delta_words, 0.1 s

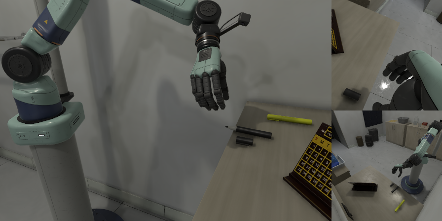R 136 208 547, 30 94 -15, -45 0 -89, 50, tips 15 14 124, 21 79 125, 4 79 125, -12 80 122, -28 81 110. Camera 326, -2 39 92, 100 4 0

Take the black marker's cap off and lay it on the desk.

done
